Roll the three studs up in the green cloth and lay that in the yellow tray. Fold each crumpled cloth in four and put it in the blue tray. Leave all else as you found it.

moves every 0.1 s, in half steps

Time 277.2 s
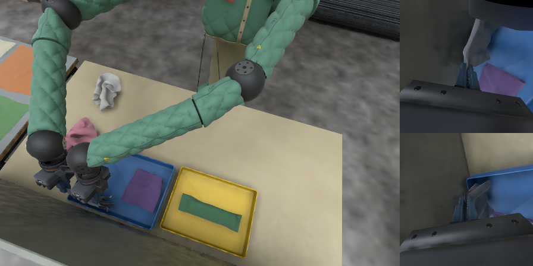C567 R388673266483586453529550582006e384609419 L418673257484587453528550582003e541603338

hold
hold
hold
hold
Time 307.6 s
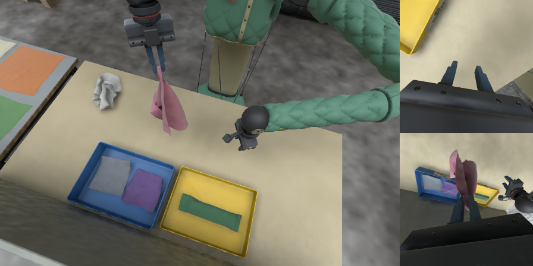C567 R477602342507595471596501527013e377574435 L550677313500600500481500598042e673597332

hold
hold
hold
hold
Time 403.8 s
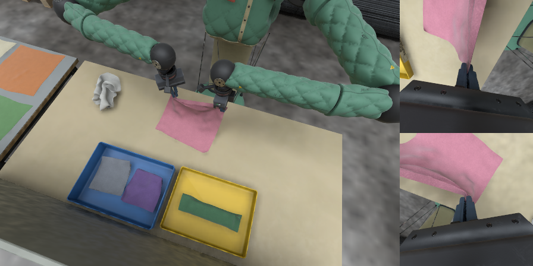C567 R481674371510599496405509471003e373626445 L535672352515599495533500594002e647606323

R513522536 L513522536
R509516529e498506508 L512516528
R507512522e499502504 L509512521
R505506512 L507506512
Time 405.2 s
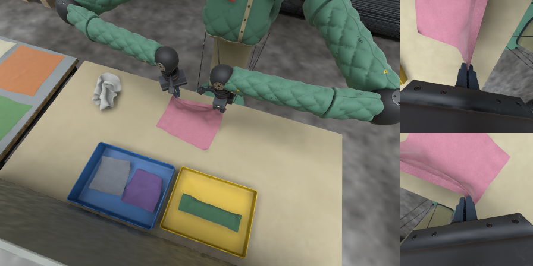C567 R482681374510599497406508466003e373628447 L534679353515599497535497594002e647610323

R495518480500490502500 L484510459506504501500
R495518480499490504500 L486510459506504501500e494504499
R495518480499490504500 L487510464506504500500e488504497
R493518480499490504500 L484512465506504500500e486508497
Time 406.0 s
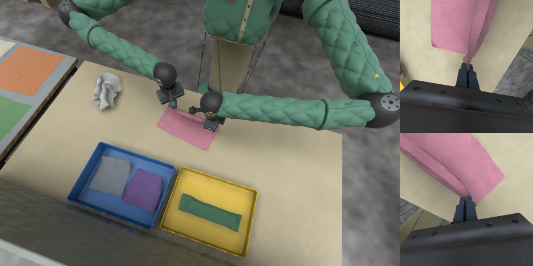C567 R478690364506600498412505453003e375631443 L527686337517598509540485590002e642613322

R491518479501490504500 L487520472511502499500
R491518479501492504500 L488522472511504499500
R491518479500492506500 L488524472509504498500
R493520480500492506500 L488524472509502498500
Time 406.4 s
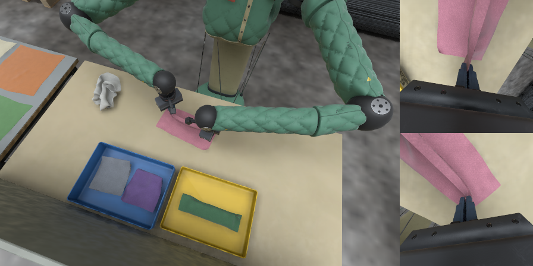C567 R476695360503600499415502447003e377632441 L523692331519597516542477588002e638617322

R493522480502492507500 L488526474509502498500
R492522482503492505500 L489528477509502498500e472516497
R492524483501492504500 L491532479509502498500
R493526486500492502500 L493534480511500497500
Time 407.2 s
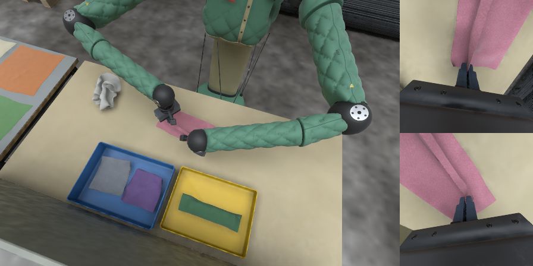C567 R473705353501600500420501440003e379635437 L519705323522593528541465584002e630624322

hold
hold
hold
R500498500500500500500
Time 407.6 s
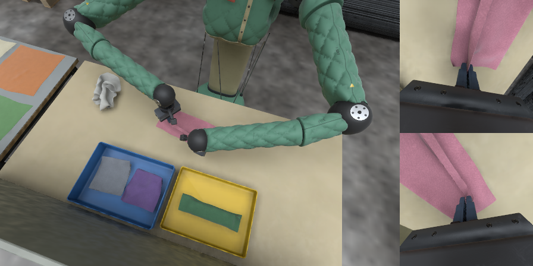C567 R473705354500600500420500440003e379635437 L519705323522593528542465584002e630624322

L502498500
L500498500
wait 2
L504496501
hold
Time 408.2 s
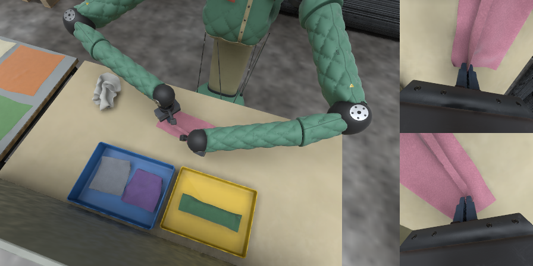C567 R473705353500600500420500440003e379635437 L519705323522593528542465584002e630625321

R503502503 L502502500
R503508505 L502508500
R505510505 L502512499
R505510505 L500512498
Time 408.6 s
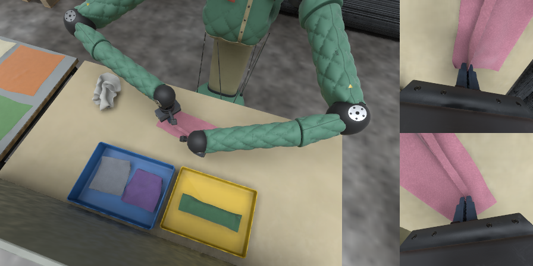C567 R473707354500600500420500440003e379636437 L519707322522593528542465584002e629626322

R503508505 L500510500
L502504500
hold
hold
R500504502500500500510 L500496498500500500510
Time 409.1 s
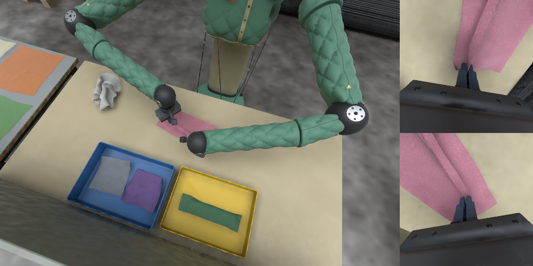C567 R473707354500600500420500440003e380636437 L519708322522593528542465584002e629627322

R496504499500500500515 L499496496498500501513
R492502498 L500494494496500501500
R495498497500500500509 L500498494496500501508
R495496497 L499496496
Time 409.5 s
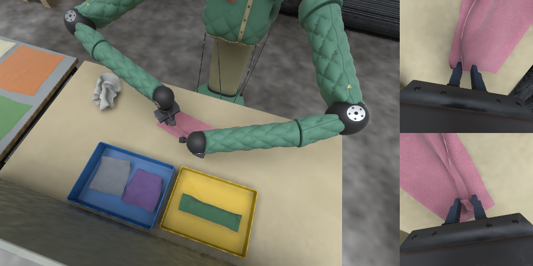C567 R472708353501600500420500440027e379636438 L518708321522594526542467585023e629626322

R495496497500500500509 L499498496498500501508
R495496495 L500496494496500501500
R495496497 L499498496
L500498498498500501500
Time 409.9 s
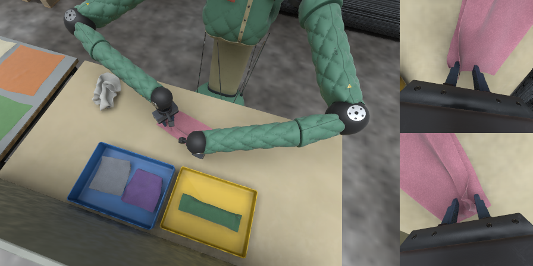C567 R470708352501600500420501440036e379636438 L518707319521595524542469585030e628625321

hold
hold
hold
R500496498 L500496498492502506500
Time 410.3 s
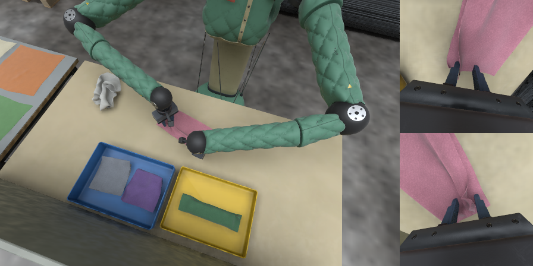C567 R470708352501600500420500440036e379636438 L518707319520595524542470585031e629625322

R497496497 L498496493482504512500e506492500
R495496497 L495496488480506515500
R493496496500500502503 L493496488479506517500
R489496493 L492496483481504518500
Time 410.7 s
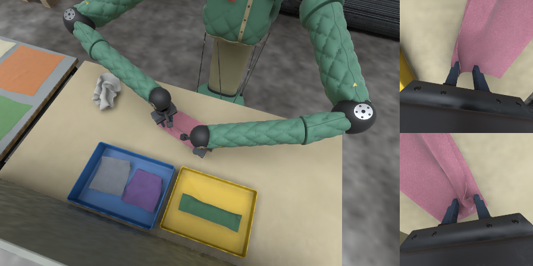C567 R468708351500600500420500440036e379635439 L516707317511599510548486587031e633623322

R488496491500500500500 L489496479483504516500
R486496490 L487496476488504514500
R486496490 L486496474493504511500
R486496490 L486494474496504507500
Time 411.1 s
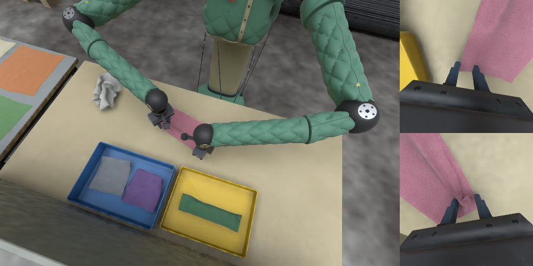C567 R465708349500600500420500440039e378635439 L513707312502600501551498586031e635624322

R486496490 L486494474
R487496493 L489494479500502500500
R489496493 L492494483500502500500
L496494491
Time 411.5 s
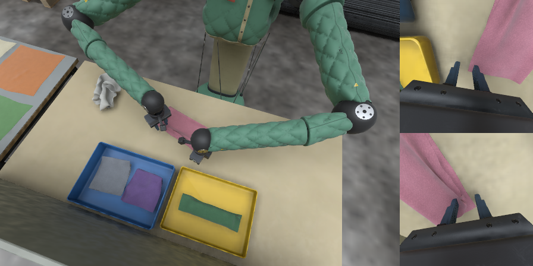C567 R462708347500600500420500440039e378634440 L510706307500600501553500585031e633624322

hold
hold
L501498502
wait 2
R500498500
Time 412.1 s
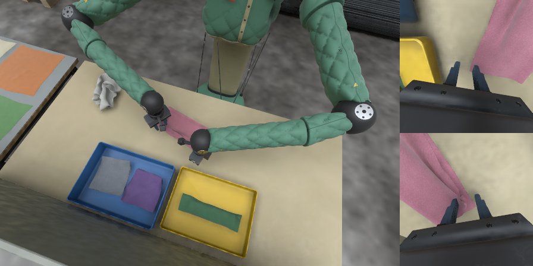C567 R462707347500600500420500440039e378634440 L510706306500600500553500585031e633624322

hold
hold
hold
R501486502500504500500 L500482506500490500500e488494497
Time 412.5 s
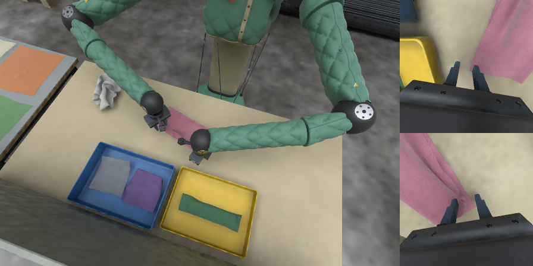C567 R461707347500600500420500440039e378634440 L510706306500600500552500585031e633624322

R503476503500508500500 L499466510500478500503
R503472505500510500500 L497462514500470500500
R503476505500512502500 L498470518500470500503
R503480505500512502500 L497478522500470500500
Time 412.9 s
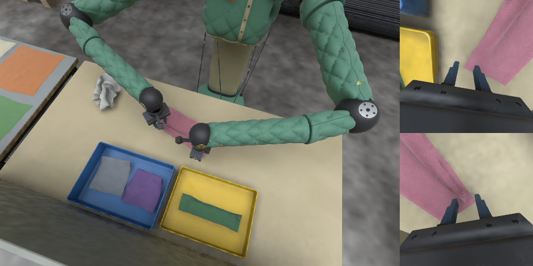C567 R461703347500600500416500446039e377632440 L509700309500600500535500594034e633621321

R505486503500512500500 L497486522500470500500
R503488503500512500500 L496488526500470500500
R503490505500512500500 L495488530500472500505
R504490507500514500500 L494488533500472500500e486504499
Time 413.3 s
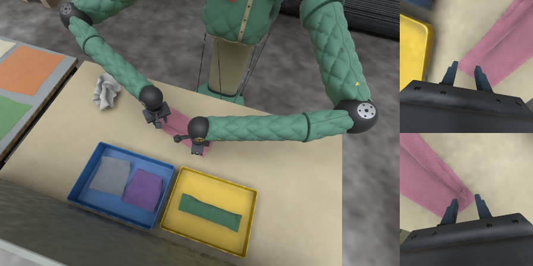C567 R462701348500600500411500454039e377632441 L507697314500600500513500599039e632622321

R504490507500514500500 L493490535500470500504
R505490505500514500500 L495490536500470500500
R505492505500514500500 L495494536500472500503
R505492505500514500500e502498492 L495494536500472500500
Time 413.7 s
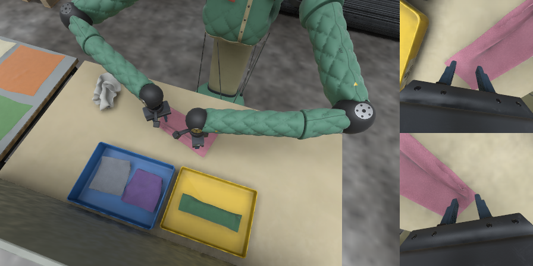C567 R462700349500600500407500464039e377632441 L506696322500600500491500600046e631623321

R502492507500514500500 L497494536500470500503
R502492507500516500500 L496494538500470500500
R504494507500516500500 L497496536500472500503
R504494507500516500500 L499498537500470500500e487510501
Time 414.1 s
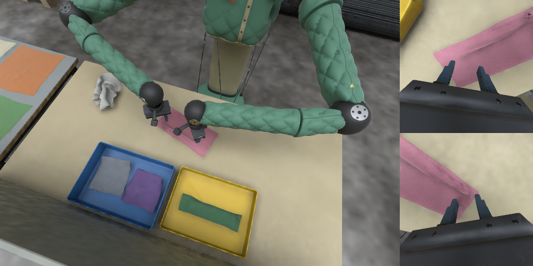C567 R463699350501600500403501475039e376632442 L504695329500600500469500595052e630625322

R504492507500516500500 L499498535500470500503
R502492507500518502500 L499498535500468500500
R502494509500520502500 L501500537502466500504
R503494511500522500500 L500500539500466502500
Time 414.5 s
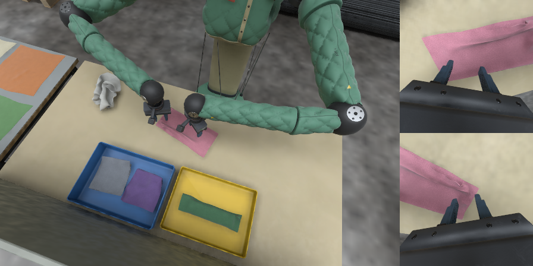C567 R463698352500600499401500488039e376632443 L504696337500600500447500585059e629627322

R503494511500522500500 L503500538500466502500
R501494511500522500500 L502502540500466500500
R499494510500520500500 L503502536500466500505e489518503
R500494508500518500500 L502502533500470500500e491514502
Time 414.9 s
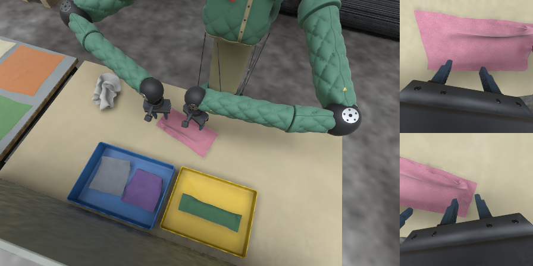C567 R462697354500600499400500504039e375633445 L504696345500600499427500569064e628631323

R502494509500516500500 L503502528500474500500e493514502
R502494507502514500500 L502500523500478500500
R502494507502510500500 L503498519502484500500
R503496503500506500500 L503498511502492500500
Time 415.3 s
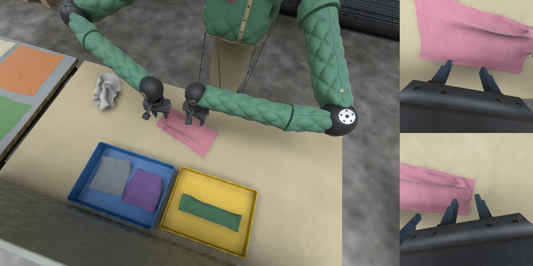C567 R462696355500600500401500515039e375633445 L504697350500600500416500555064e627633323

hold
hold
R501496502
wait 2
R505498481500510500504 L499498504
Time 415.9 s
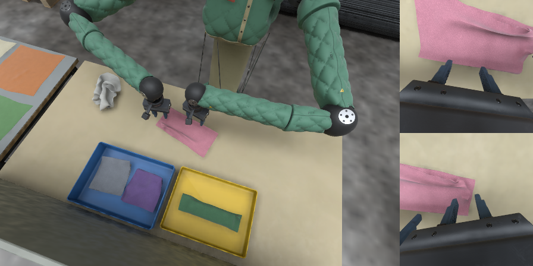C567 R462696355500600500401500516039e375633446 L504697350500600500416500555064e627634323

R506498460500520500509 L496500507
R507500448500528502500 L494502509
R510500445500530502505 L493502511
R519500449500528500500 L493502511
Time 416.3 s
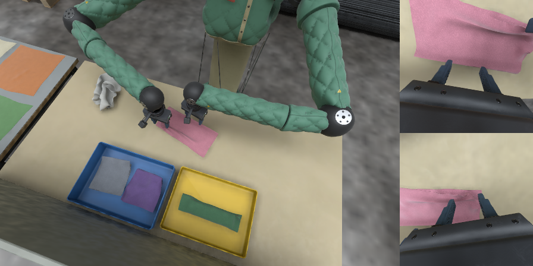C567 R463697344500600500406500534053e379635438 L503698352500600500416500555064e625634323

R526500461500522500505 L496502509
R543502468498518501500 L498504510
R559506472498516501505 L498506508
R569510470500514500500 L499506506
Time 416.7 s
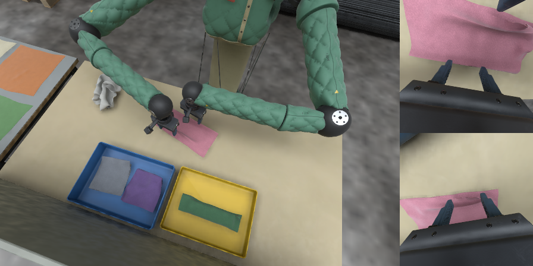C567 R473699336500600500413500549063e385639428 L501699353500600500416500555064e624636324

R571510471500512500503e547520438 L499506504
R564508475500510500500 L499504504
R548504481 L501502504
R527502492498502500500 L501500504
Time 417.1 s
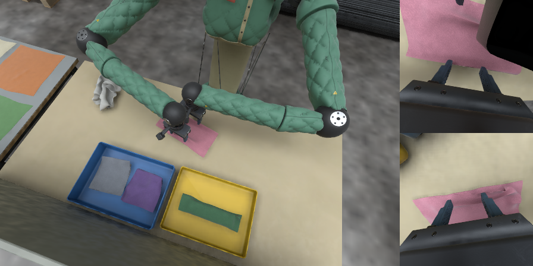C567 R485701330500600500416500554066e393642417 L501701354500600500416500555064e623637324

L501498504
R501496502
hold
hold
hold
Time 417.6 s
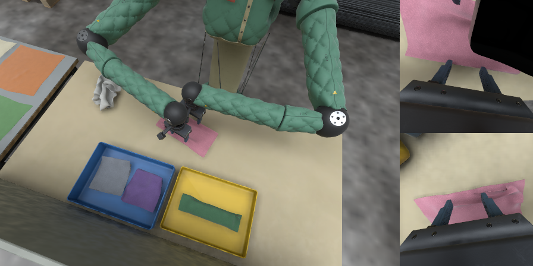C567 R485701331500600500416501554066e394643417 L501701354500600500416500555064e623637324

R504510501 L502510500
R503522503 L500522498
R503528505 L500528498
R503528505 L500526498
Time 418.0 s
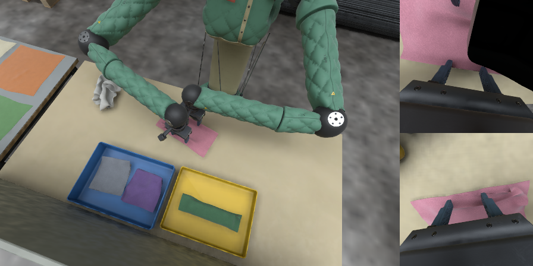C567 R486704331500600500416501554066e394645417 L501704354500600500416500555064e623639325

R503522503 L500522500
R503516503 L501516502
R502510500 L501512502e496502501
R502506500 L502508500e496502501
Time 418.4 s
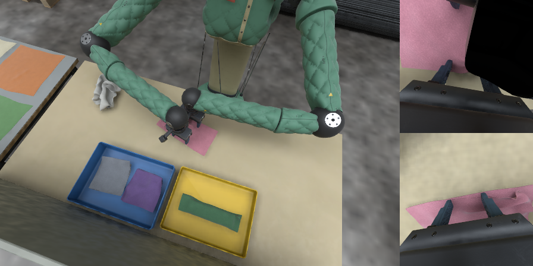C567 R486709331500600500416500554066e395646418 L500709353500600500416500555064e622641325

R501506502 L502504500498500500503
L502504500500500500503
L502504500500500500503
hold
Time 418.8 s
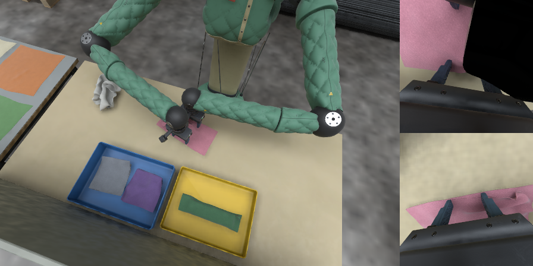C567 R486709331500600500416500554066e395647418 L500709353500600500416500555066e622641325

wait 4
R502506500500502500494 L504504501500500500495
hold
R501506502500500500500 L502504500500500500494
hold
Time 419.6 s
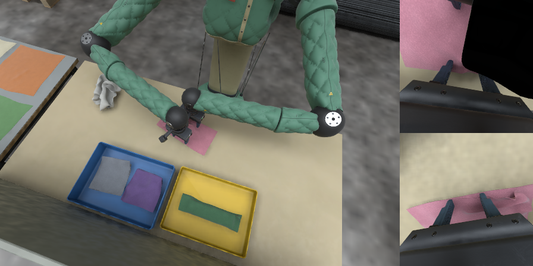C567 R486709331500600500416500555061e395647418 L500709353500600500416500555061e622641325

R501506502500500500495 L503504503500500500496
hold
hold
hold
R501506502500500500495 L501504502500500500494
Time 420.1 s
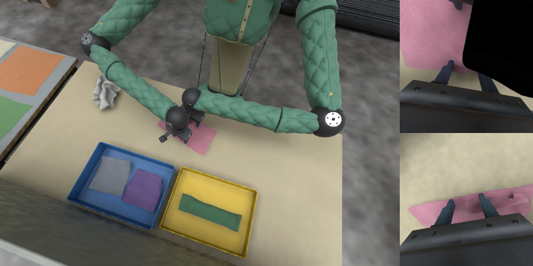C567 R486709331500600500416500554057e395647418 L500709353500600500416500555057e622641325

hold
hold
hold
R501506502500500500494 L504504501500500500496
hold
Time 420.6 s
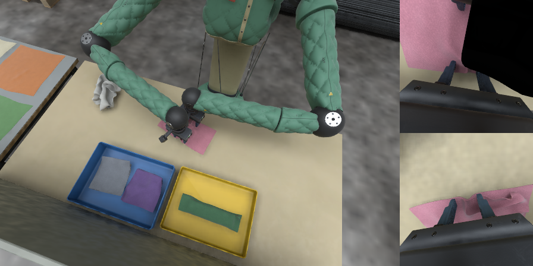C567 R486709331500600500416500554048e395647418 L500709353500600499416500555049e622641325

hold
hold
R501506502500500502495 L501504502500500500494
hold
hold
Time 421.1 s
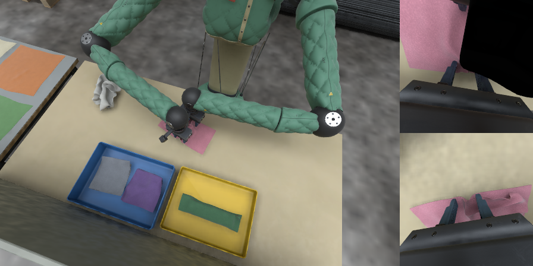C567 R486709331500600500416500554043e395647418 L500709353500600499416500555043e622641325

hold
R501506502500500500495 L503504503502500500496
hold
hold
hold
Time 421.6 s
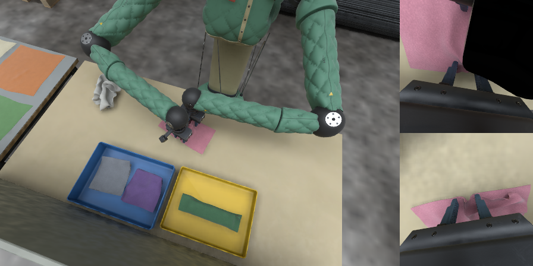C567 R486709331500600500416500554039e395647418 L500709353499600500416500555039e622641325

R501506502500500500495 L501504502500500498494
hold
hold
hold
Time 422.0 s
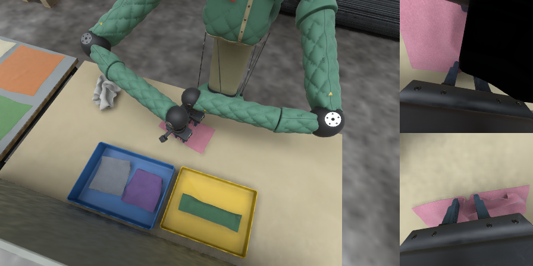C567 R486709331500600500416500554035e395647418 L500709353500600500416500555034e622641325

R501506502500500500494 L504504501500498500496
hold
L503504503500500500500
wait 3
R501506502500502500494 L501504502500500500494
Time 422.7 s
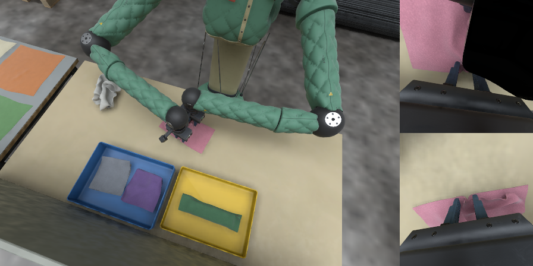C567 R486709331500600500416501554030e395647418 L500709353500600500416500554030e622641325

hold
hold
hold
R502506500500500502494 L504504501500500500494
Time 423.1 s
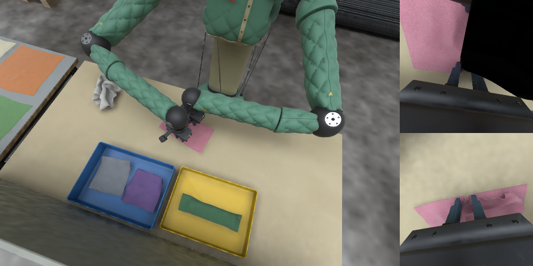C567 R486709331501600500416501555025e395647418 L500709353500600499416500554025e622641325

hold
R501506502500500500500
hold
R500506502500500500494 L501504502500500500494
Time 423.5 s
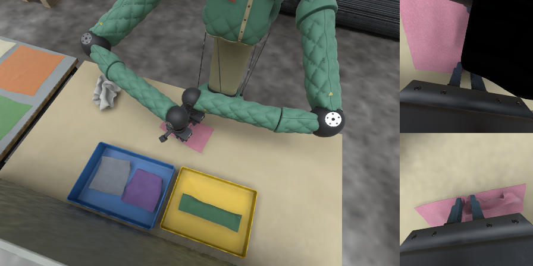C567 R486709331500600500416500555020e395647418 L500709353500600499416500554020e622641325

hold
R502506500
hold
R502506500500500500493 L504504501502500499493
hold
